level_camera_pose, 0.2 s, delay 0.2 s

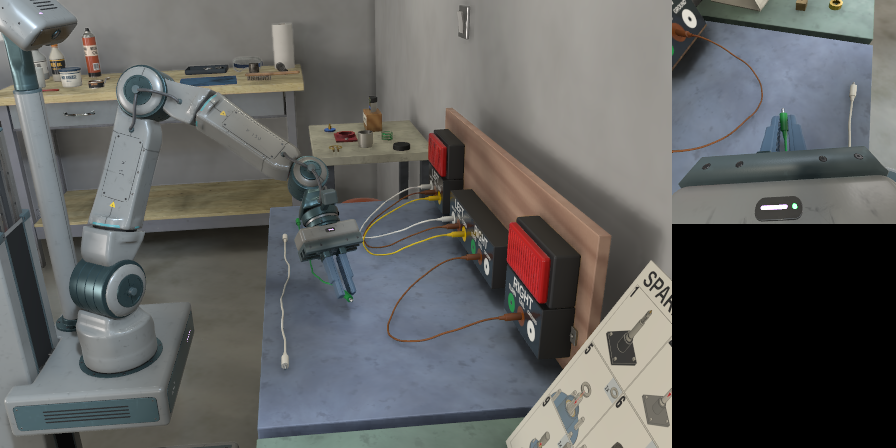R -4 524 1001, 28 72 -63, -91 -1 -41, 11. Base. Camera 589, -1 37 93, 100 4 0
R499631500528572437409499459011 B500500500

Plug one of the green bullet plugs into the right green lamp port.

R513630495546572448426500433000
